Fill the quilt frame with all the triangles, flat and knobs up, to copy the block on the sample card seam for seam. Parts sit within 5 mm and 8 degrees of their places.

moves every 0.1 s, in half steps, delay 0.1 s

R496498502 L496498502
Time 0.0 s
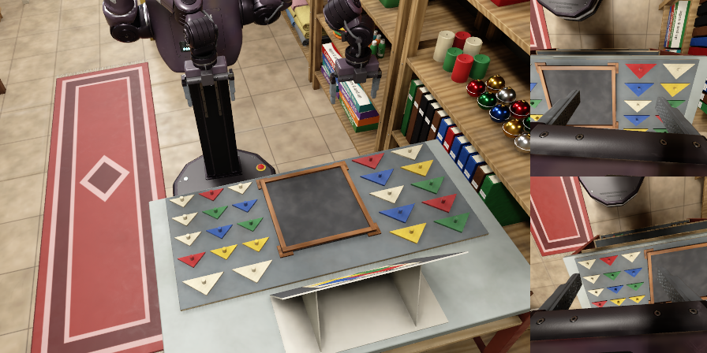C549 R453712509500600500599500516110e390625565 L554721517500600500599500516110e544644592

R496494502 L498492503
R497480501e505484496 L498478503e497482494
R499464502e505466496 L497462501e500466493
R498456503e505458496 L497454501e500458493
R495460504e505460496 L498460503e500460493
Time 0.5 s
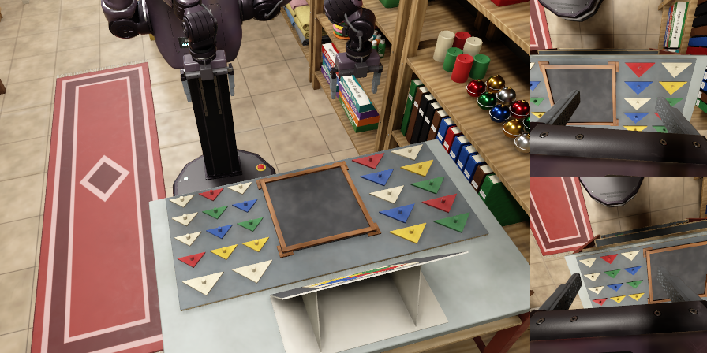C549 R453707509500600500599500516110e390621565 L554716517500600500599500516110e543640592

R496470502e504470493 L498470503e500468493
R497486501e504486493 L496486502
hold
hold
hold
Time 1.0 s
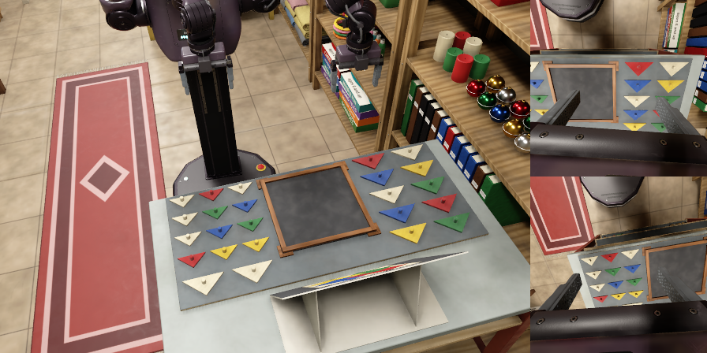C549 R453702509500600500599500516110e390614565 L554711517500600500599500516110e544634592

hold
L498496503
L500498504
L507498509498502499500
L514498515499504497500
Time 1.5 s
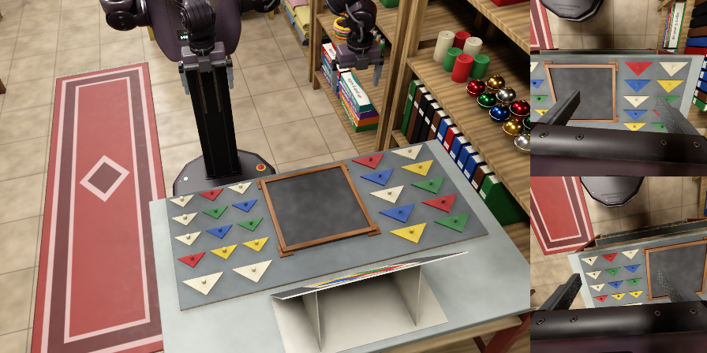C549 R453702509500600500599500516110e390614565 L555711518500600500599500515110e544634592

L524498523499506497500
L531500530499508497500
L538504538499510497500
L543508546499514497500
L544512551499516497500
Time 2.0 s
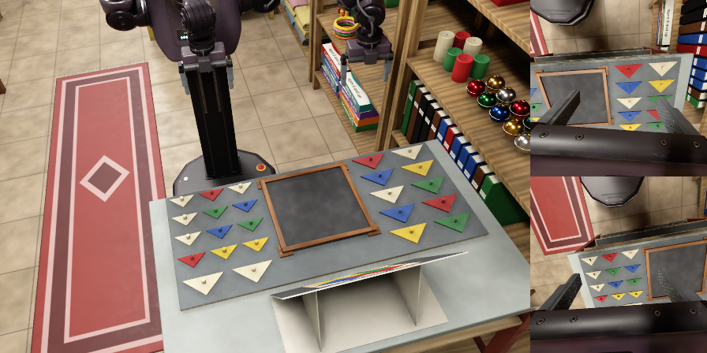C549 R453702509500600500599500516110e390614565 L564712525502600499600498508110e546635598

L544516556499520497500e512512542
L541524561499522497500e513514545
L537532563500524500500e518522545
L530542564501530503500e520530544
L521552563501534503500e520538544
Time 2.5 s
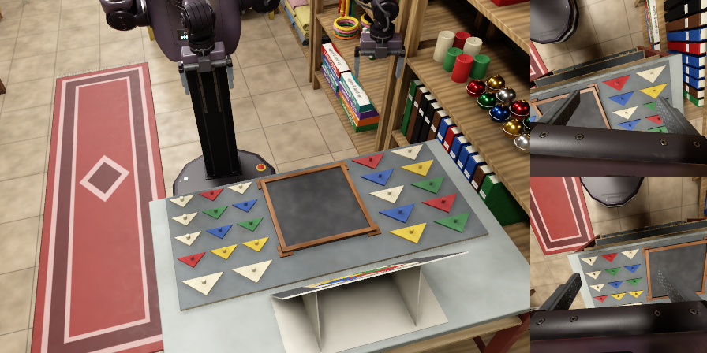C549 R453702510500600500599500516110e390614565 L576719541502600498599498486110e551639612

L509560561502538504500e521544543
L495566555501542505500e523550536
L483572545500548507500e523556532
L470578536499554509500e523562525
L457580526498558511500e521564515
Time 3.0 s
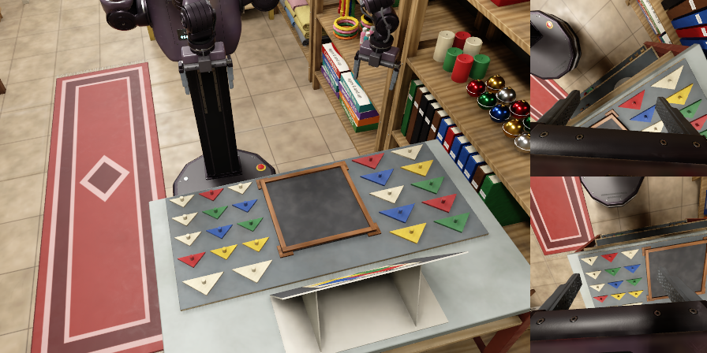C549 R453702510500600500599500516110e390614565 L576738555495600498585503447110e557652625

L444576516498562511500e521568508
L432572504497566510500e520568498
L426568496493570508500e517568491
L420562490490574508500e515566483
L417552484491576507500e515562474
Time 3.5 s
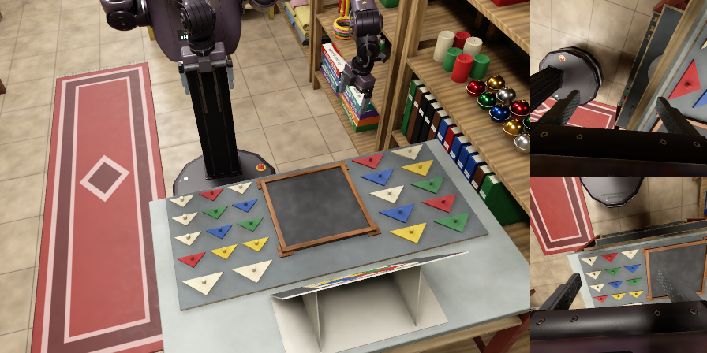C549 R453702509500600500599500516110e390614565 L559759556486599501537506407110e562670627

L416544481491578504500e512550463
L417538479489578503500e510542459
L420528479489578503500
L426520480488576500500
L434516482488574497500e505528456
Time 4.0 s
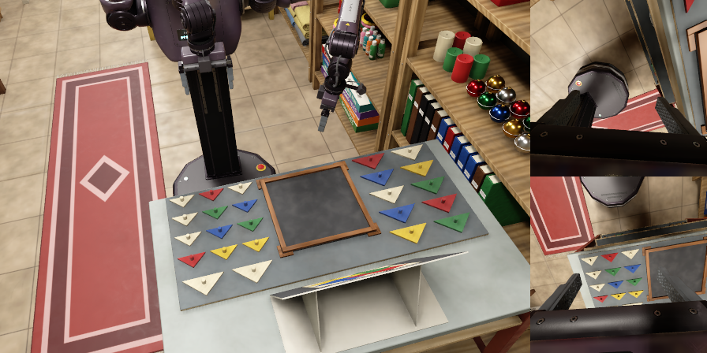C549 R453702509500600500599500516110e390614565 L537770550484599504463497407110e565683618

R498498503 L442510484489570496500e503520455
Re505502496 L448506486490566494500e501504454
L455504490492562493500e502498457
L461500491492562493500e499498458
L469498493493554491500e499494462
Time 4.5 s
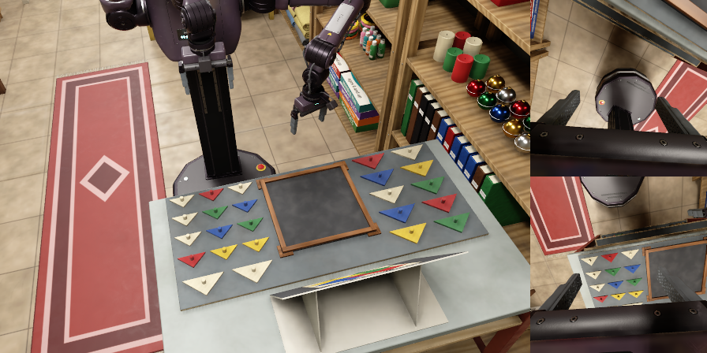C549 R453702510500600500599500516110e390614564 L523772546491600503414494449110e565687607

L477498496495544493500e498494468
L481496496495538493500e497496473
L485498498497532494500e499494478
L489498498497524494500e498494480
L494496499498518496500
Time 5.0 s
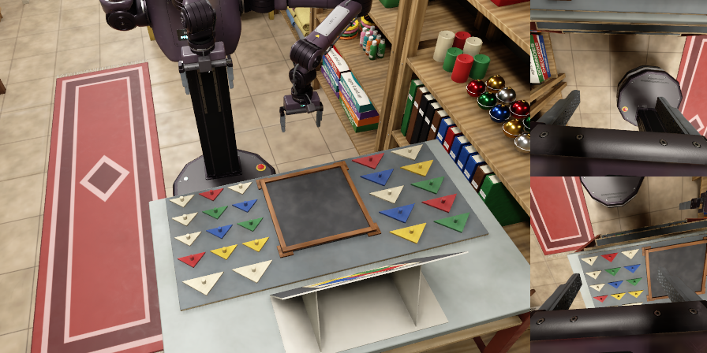C549 R453701510500600500599500516110e390614565 L518772545499600501401499485110e564685598

L496496500499512497500
hold
hold
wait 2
L496498502
L495498504
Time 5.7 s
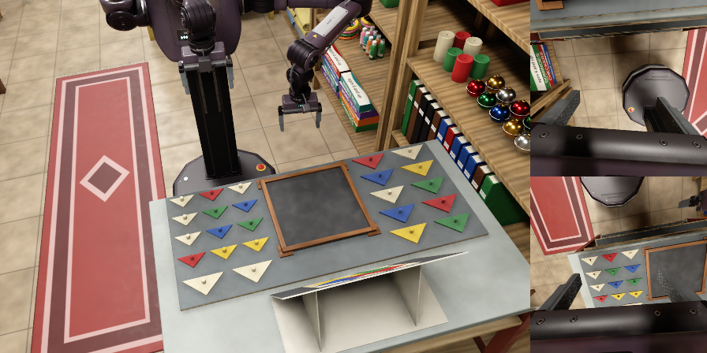C549 R453702510500600500599500516110e390614565 L517772544500600500400500492110e564685597

hold
hold
L499498502
B503502502
B511508505
B520516509
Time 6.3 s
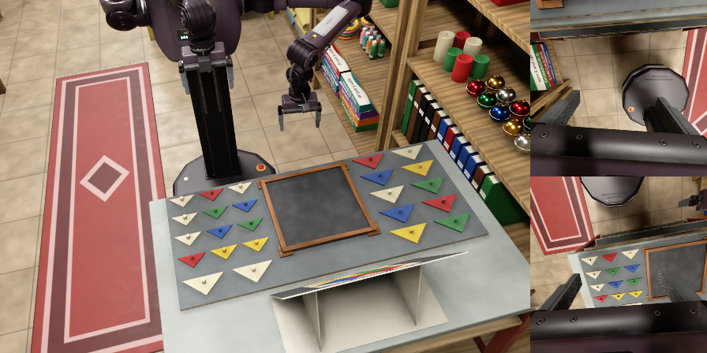C549 R453701509500600500599500516110e391614564 L517772545500600500400500491110e564685597

B529523513
B536528517
B542532520
B545535521
B547536522
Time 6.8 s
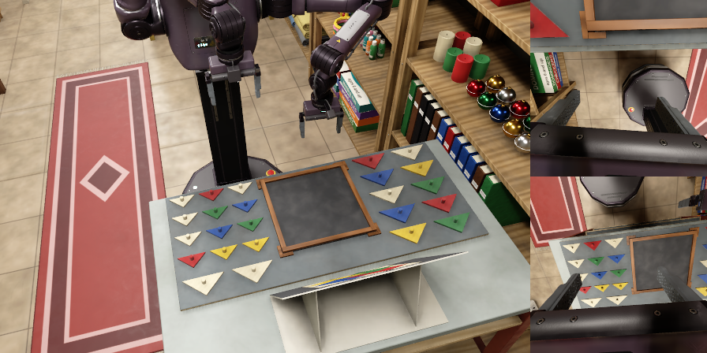C549 R475702496500600500598500521110e410614547 L537772535500600500401500486110e581685589

B546536522
B543534521
B539531518
B533526515
B525519512
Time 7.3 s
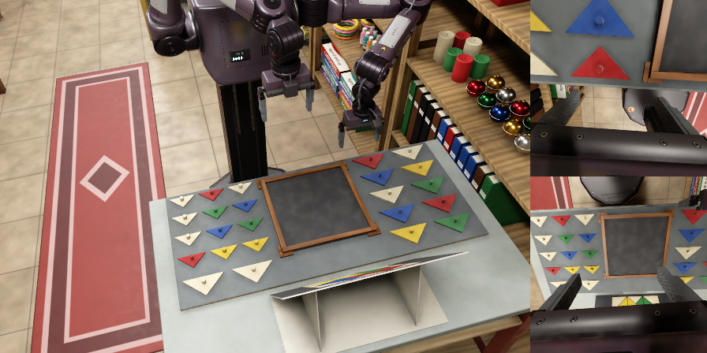C549 R508702479500600500596500529110e438614526 L567772523500600500402500478110e606685581

B516512508
hold
hold
hold
hold
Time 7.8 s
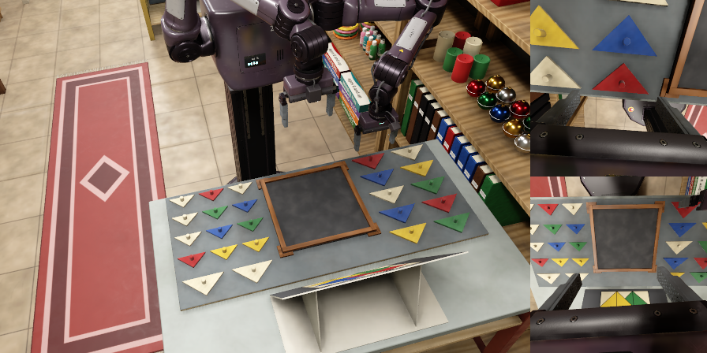C549 R518702475500600500595500531110e446614520 L576772520500600500403500476110e614685579

hold
hold
hold
hold
hold
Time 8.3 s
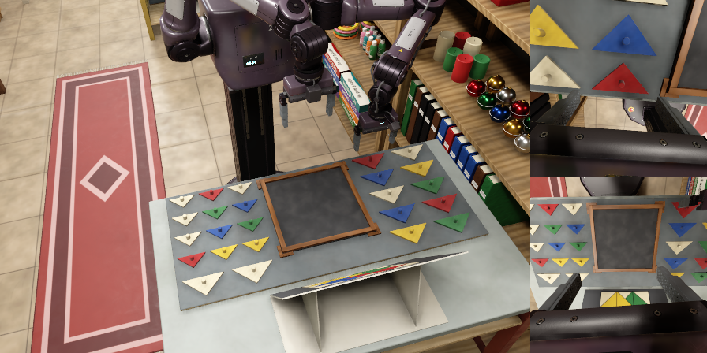C549 R518702475500600500595500531110e447614519 L576772520500600500403500476110e613685579

R488516490500520500460 L496494502500500500460
R480538473498544499460 L498494499500500500460
R472556456498564499460 L500494497498500499460
R465568448501580498500e490538421
R461576444501590498460e478556398 L497498500
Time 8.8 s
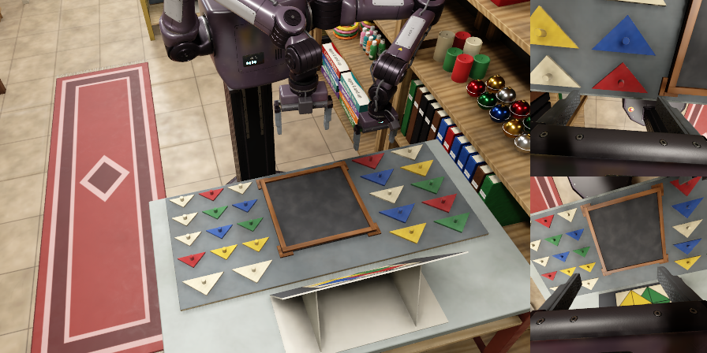C549 R515709469500600500600500502106e446617513 L576771520500600500403500476110e614685579

R458580442500594500460e473572395 L496500499500500500460
R456580440499596502460e475580404 L496502502500500500460
R458580442499596502460e475582417 L496504502500500500460
R458580442498596499460e478582430 L499504502500500500466
R458580442498596499461 L499506502
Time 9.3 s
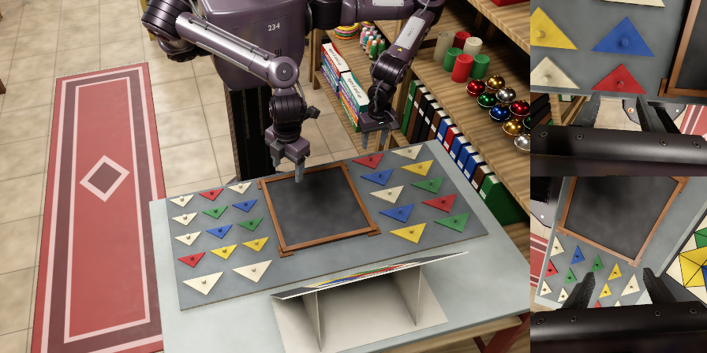C549 R504731453500600501563500423063e439636487 L575772519500600500403500476044e613685579

R458580442500596500500 L497506500
R460580441500596500500e490580458 L496508499
R459580440497596500500e488588461 L497510500
R457580439497596500500 L497512500
R458580442498596499500 L497512500
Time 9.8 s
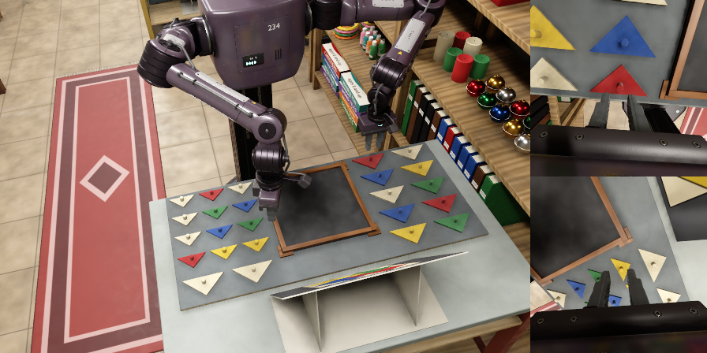C549 R493754436500600500476500403024e433657474 L575774519500600500403500476024e613685578

R458580442498594499500 L497514500
R461576444500590500500 L497514500
R465568451500582500500 L497514500
R475552461498564499500 L499514502
R482534475498544499500 L499514502
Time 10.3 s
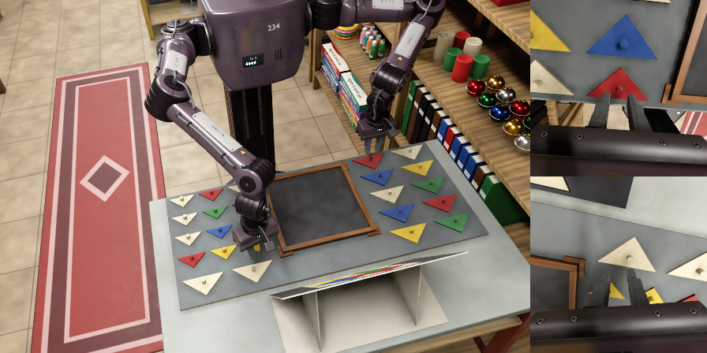C549 R482776420500600501410500456024e434677470 L575778519500600500403500476024e613687577

R489516488497522500500
hold
hold
hold
hold
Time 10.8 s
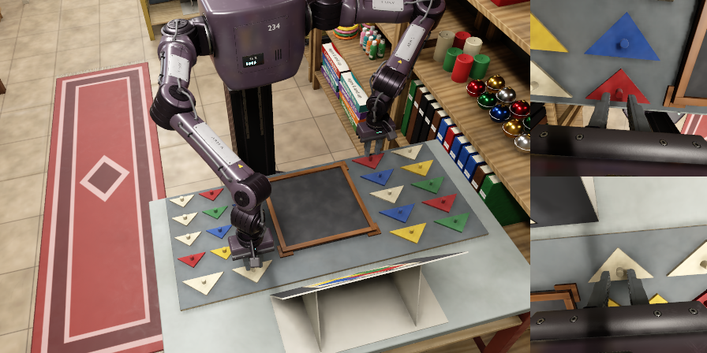C549 R480781416500600500403500476024e436682470 L575780519500600500403500476024e613687577

R497498503
R497496503
hold
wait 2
R494512508
R492526509501502498500
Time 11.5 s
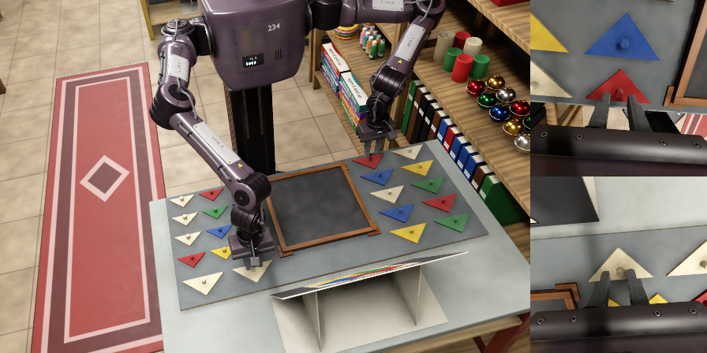C549 R480780416500600500403500475024e435682470 L575780519500600500403500476024e613687577

R494526508
R496518502500500500483
R497510503
hold
hold
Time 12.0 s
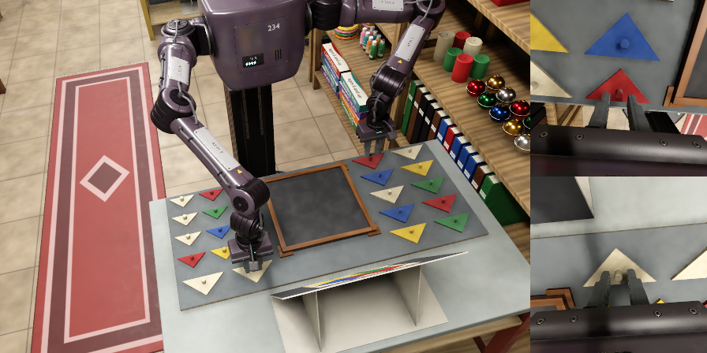C549 R479786417500600500403500476024e436685470 L575780519500600500403500476024e613687577

hold
hold
R497494500
R497478500500500500497
R501460506500502500497
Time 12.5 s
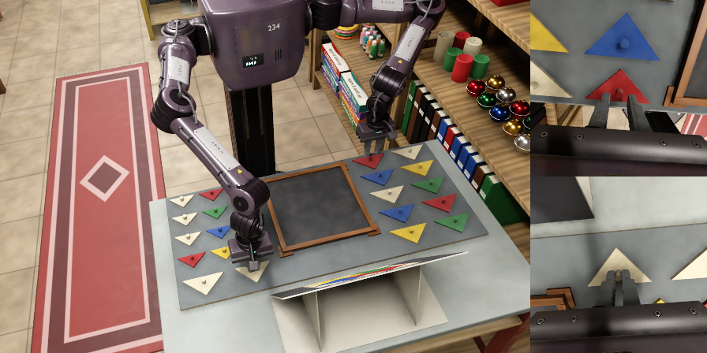C549 R479785417500600500403500476009e435685470 L575780519500600500403500476024e613687577

R518458522500516500500
R540468543500534500500
R564476564500552500500
R580484579500564500500e526504503
R585494583500566500500e538498501
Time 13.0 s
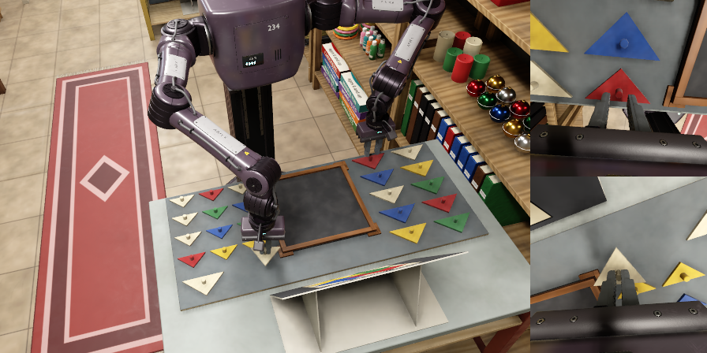C549 R490776427500600500400500506007e434681470 L575780519500600500403500476024e613687577

R580502576500564500500e547504503
R563510562500552500500
R541516544501536498500
R521510522501520498500
hold
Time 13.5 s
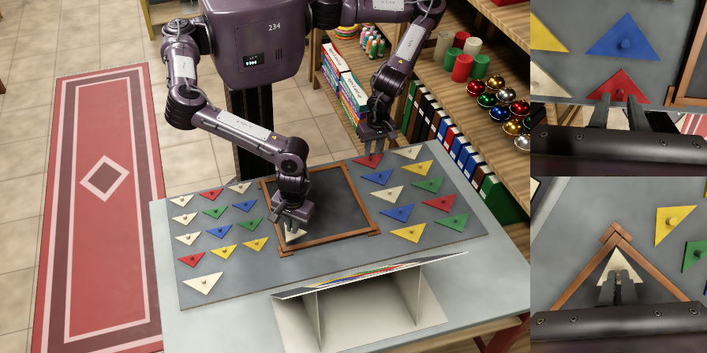C549 R508779444500600500414500551006e443683470 L575780519500600500403500476024e613687576

hold
hold
R497512503 L496508502
R499524504 L496518502
R497524503 L496520502
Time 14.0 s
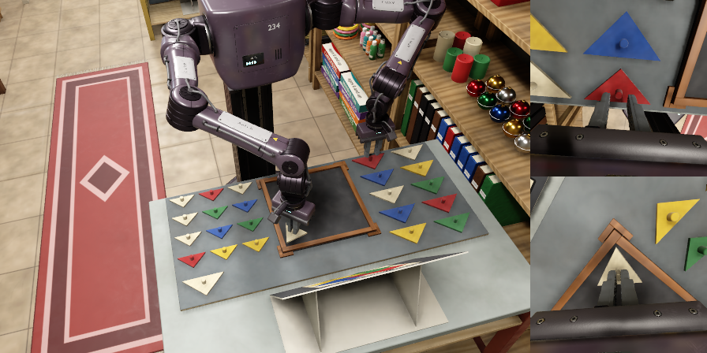C549 R508781444500600500415500552006e444684470 L575782519500600500403500476024e613687576

R496516502 L497516500
R496510499 L497512503
R496504499 L497510503
R496502499
R497502500500500500518 L497502500500500500483
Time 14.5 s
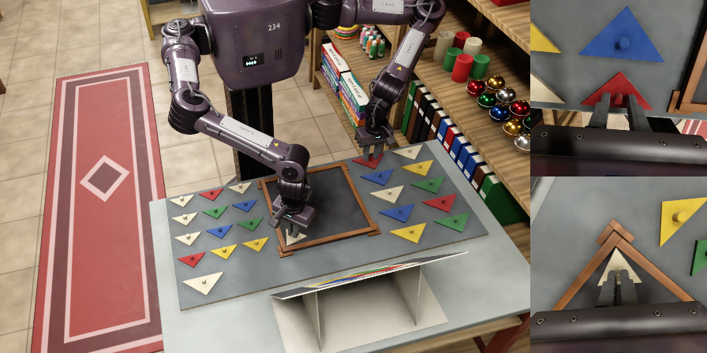C549 R508784444500600500414500552006e445687471 L575786519500600500403500476024e613689575

hold
hold
L499498502
hold
hold
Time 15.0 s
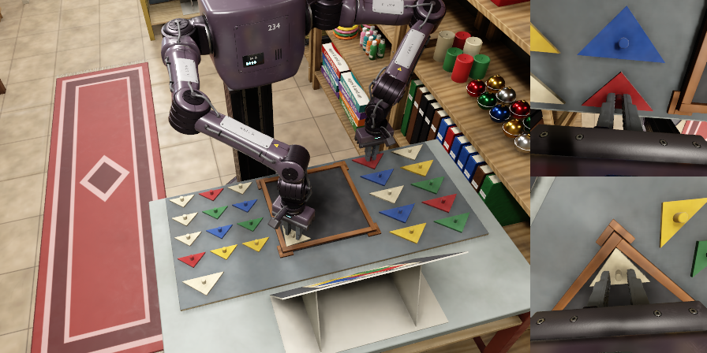C549 R508785443500600500414500552024e445687471 L575786519500600500403500476010e613689575

R496496502 L499494502500500500496
R496478502 L499478502500500500504
R494460501 L496460499500496500500
R478464492500494500500 L484464484500480500504
R460478482500486500500 L472476464500460500500
R440488469500480500500 L459484443500440500500e490496421
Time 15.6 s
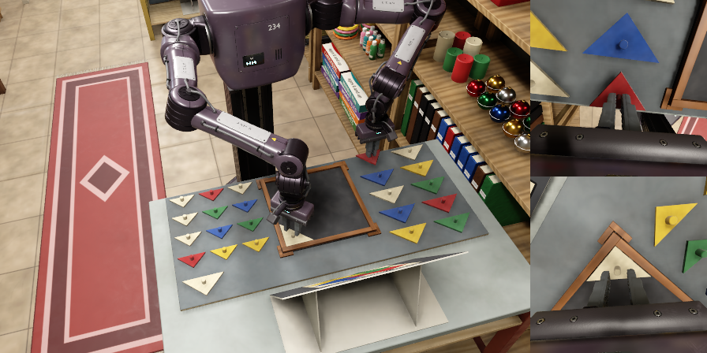C549 R506779443500600500413500550024e442684470 L574780517500600499405500469008e613688574

R428490459500474500500 L451486428500424500500e481484401
R418492455500470500500 L446486421501414498500e471474391
R414492457501470498500 L443488419500410500500e463472391
R412494456500470500500 L441490418500408500500e455480401
R412498456500470500500e461488504 L443492419500408500500e448484405
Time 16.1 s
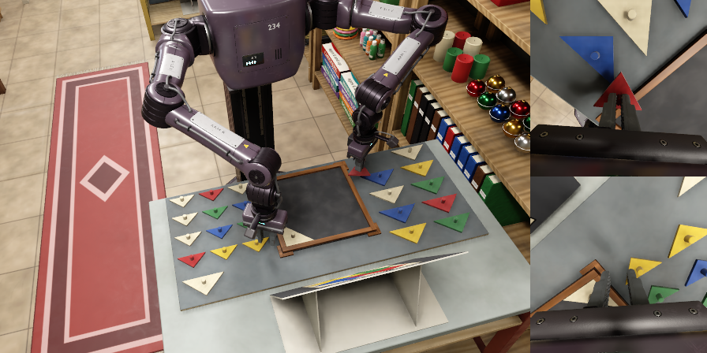C549 R487776431500600500404500527024e429679470 L561777498500600500449500414006e607683549

R415500456500470500500e471488504 L443496419498408499500e442496410
R415500453500468500500 L444498417498406499500e435496418
R413506454500468500500 L443502419500406500500e426488420
R415506456498470499500 L444502417497408500500e424494429
R421508458497472500500e489516501 L446504424497414500500e429508441
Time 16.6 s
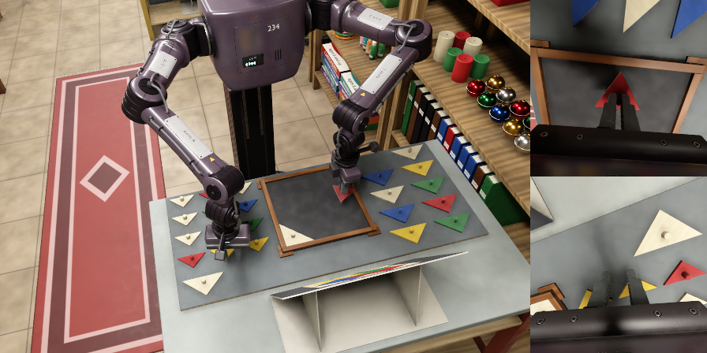C549 R463777418500600501400500498024e419677471 L545776474500600501534501406006e590680525

R428510461499474502500e498524499 L453506435499422502500e428510449
R444512474500480500500 L465508448500438500500e438512459
R463508482500486500500 L477510465500456500500e453514472
R482504493 L489506485497478500500e477514487
R497500503499498502500e510512498 L498500499497494500500
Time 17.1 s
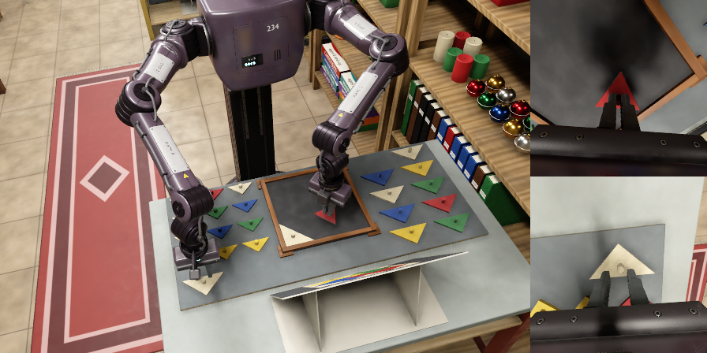C549 R445780408501600501403501477024e416679471 L533779457500600501584500446006e573682513

Le497504497
hold
R500494500
hold
hold
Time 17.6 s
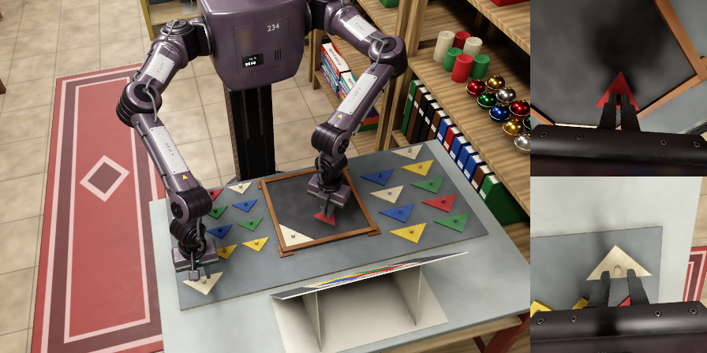C549 R445781408500600500403500476024e416680471 L533779457500600500586500448006e573683513

hold
R503496505 L505498504
R505496507 L505498504
L505500504
hold
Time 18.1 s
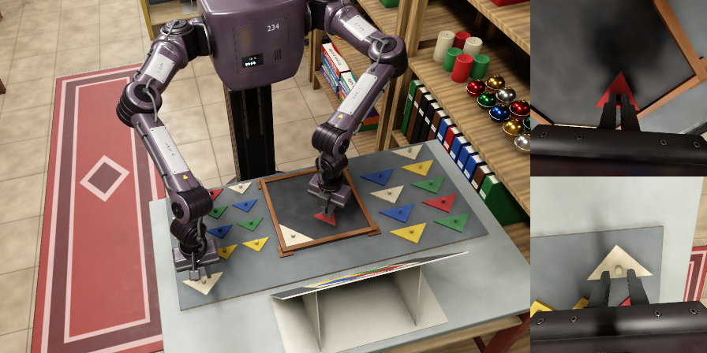C549 R445781408500600500403500476024e416680471 L533779457500600500586500448006e573683513

hold
hold
R500506503 L500510503500498500500
R500516503 L500520503
R501518506 L500522503500498500500
R502516504 L500518503
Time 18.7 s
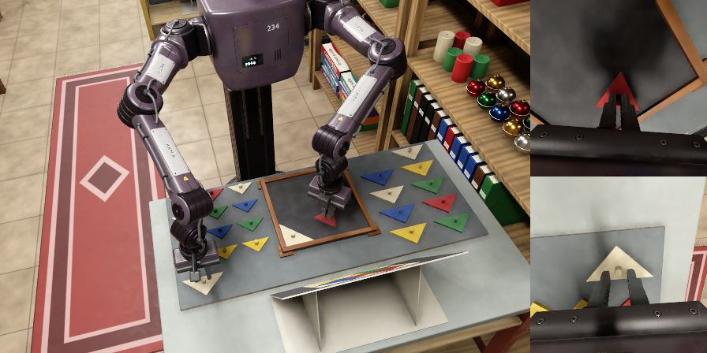C549 R445782408500600500403500476024e416681471 L534782457500600500586500449006e573684513

R500512503 L500510503
R500508503 L500502503
R502504504 L500500503
R501502506500500500483 L500502503500500500518
hold
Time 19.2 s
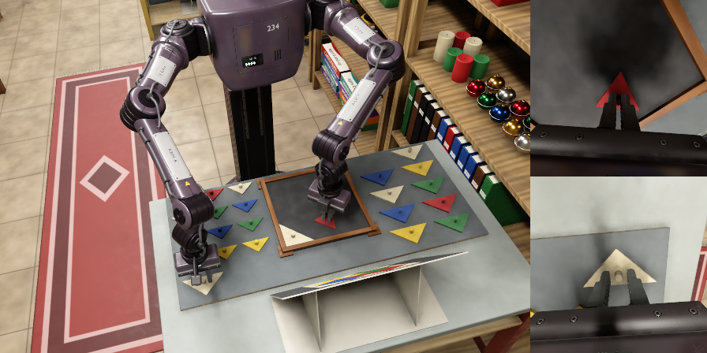C549 R445786408500600500403500476024e417684471 L533785457500600500586500449006e573686513

hold
hold
hold
hold
R500494503 L502496504
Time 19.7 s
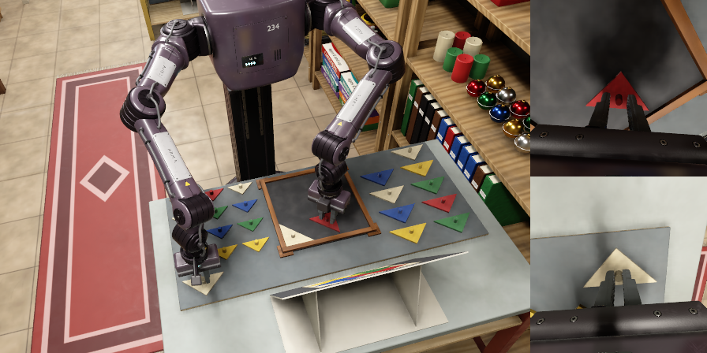C549 R445786408500600500403500476011e417684471 L533785457500600500586500449024e572686513

R500476503 L502478504
R504460508500502500497 L503460505500502500500
R515462526500518500497 L519464521500518500500
R526476547500536500500 L539478540500536500500
R542484568500552500500 L561486558500552500500e561470540
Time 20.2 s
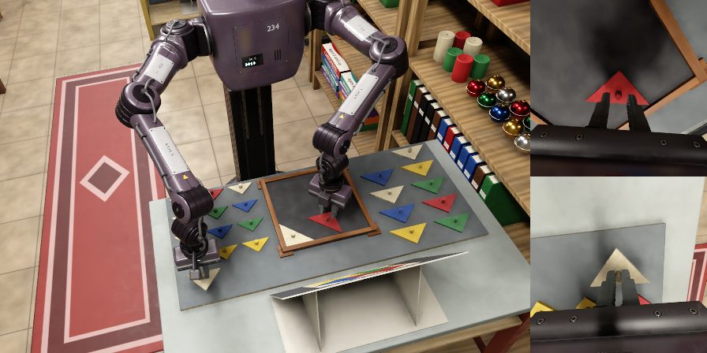C549 R446781410500600500402500481008e414680472 L535779458500600500583500445024e575683514

R552486585500566500500 L578490572502566501500e566464552
R556486596500574500500e476508504 L586492581502576501500e572468567
R558488600502580501500 L588494585500580500500
R562490598500582500500e497508500 L589494584500580500500
R561496599500580500500e510500498 L590498585500580500500
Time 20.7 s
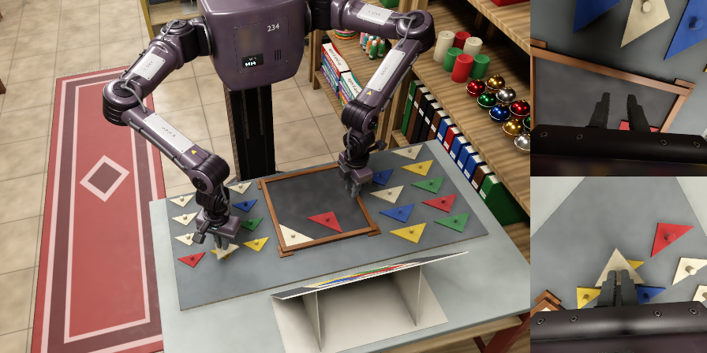C549 R460777433500600500410500543007e405681474 L556776477500600500534500406024e595674531

R561496599500580500500e522488492 L589498584500580500500
R561496599503582500500e532492490 L588500585500580500500e549508600
R561498599501582498500e536508488 L588502585501582498500e544530607
R561500599501582498500e544508487 L588506585501582498500e535530612
R559502598500582500500e556504486 L588506585500582500500e522530612
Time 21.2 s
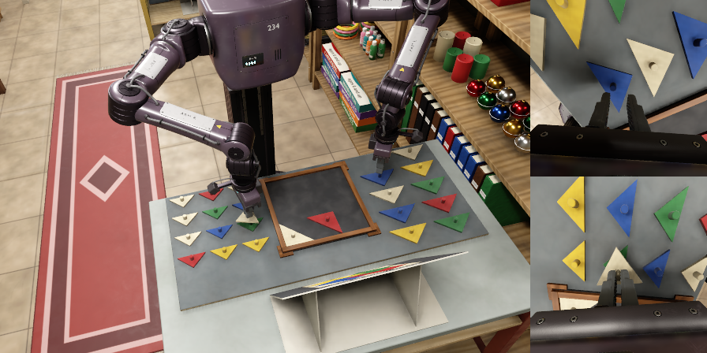C549 R477776460500600500465500594006e409680473 L580776501500600500459500409024e610674560

R556504598500580500500e566500487 L586506584500580500500e512530611
R553506593501576498500e566502490 L583508579501576498500
R549506582501570498500e570502493 L574510571501570498500
R537510565503554500507e561498496 L555510556501556498500
R524510546501538498500e547500500 L538508539501538498500
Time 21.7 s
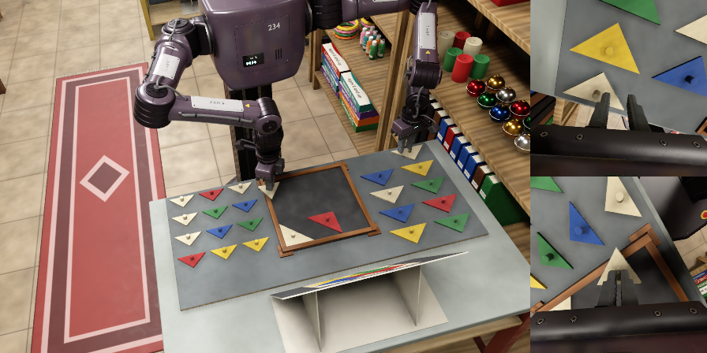C549 R493777485500600499536501593006e427681470 L604779522499600500409500459024e613682590

R511504522500520500500e520502498 L517504520500520500500
L503500505
hold
hold
hold
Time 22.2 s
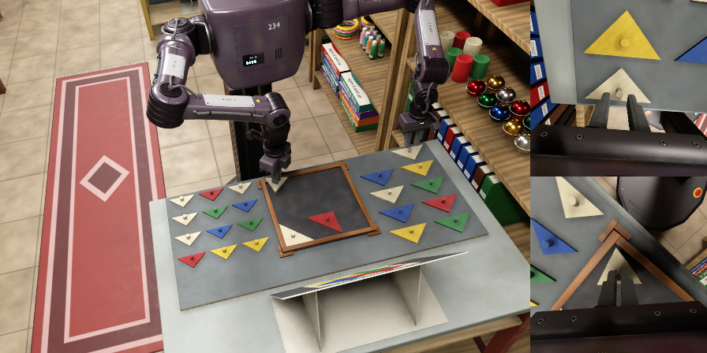C549 R496779491500600500551500586006e433681470 L609781527499600500403500476024e612683595

hold
hold
hold
R493500499 L494496501
L493496499
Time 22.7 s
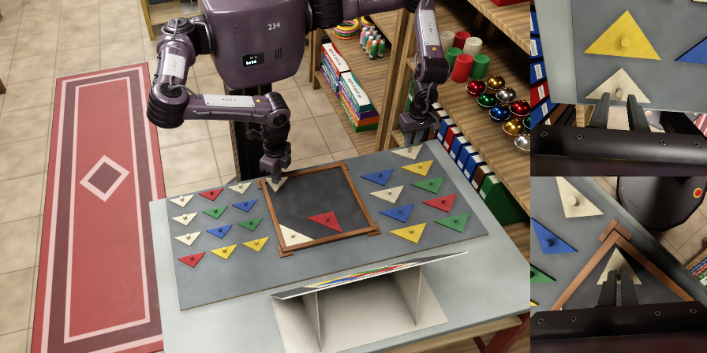C549 R496779491500600500551500586006e433681469 L609780527499600500403500476024e612683595

R496500499
hold
hold
R499502502 L499500502
R499512502501498498500 L499508502
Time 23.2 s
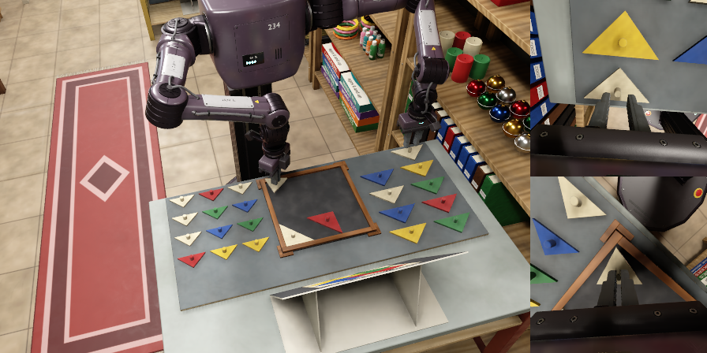C549 R496779491500600500551500586006e432681470 L608780527500600500403500476024e612683595

R500522500500494497500 L499516502
R500524500 L499518502e502504491
R496518502500498500500 L497514500498500499500e502506491
R495508503 L499512502e501504493
R495502503 L499508502e502500491
